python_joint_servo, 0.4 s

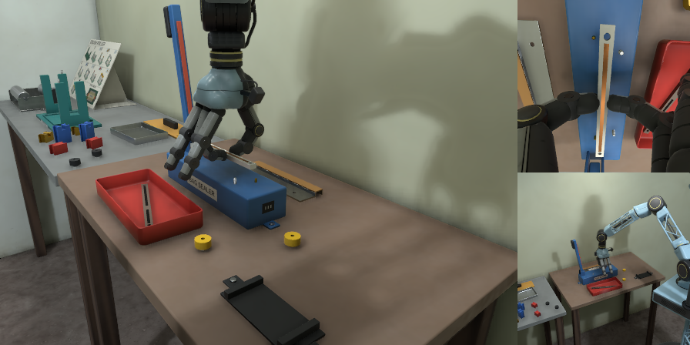R joints 24 51 48 97 -45 54 -120, 751 102 93, -1 0 -100, -95 31 1, 8, tips 0 -18 157, 30 108 170, 0 13 159, -30 108 170. Torso joints 530. Camera 171 -388 355, 76 54 -36, 58 -81 1
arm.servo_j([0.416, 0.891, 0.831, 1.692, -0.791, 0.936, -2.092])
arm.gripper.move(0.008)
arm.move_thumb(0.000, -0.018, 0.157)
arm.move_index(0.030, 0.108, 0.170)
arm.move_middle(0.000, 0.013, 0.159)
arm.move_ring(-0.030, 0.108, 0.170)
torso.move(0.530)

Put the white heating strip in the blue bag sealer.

arm.servo_j([0.407, 0.905, 0.817, 1.700, -0.817, 0.907, -2.097])
arm.gripper.move(0.000)
arm.move_thumb(0.000, -0.006, 0.151)
arm.move_index(0.030, 0.108, 0.171)
arm.move_middle(0.000, -0.006, 0.148)
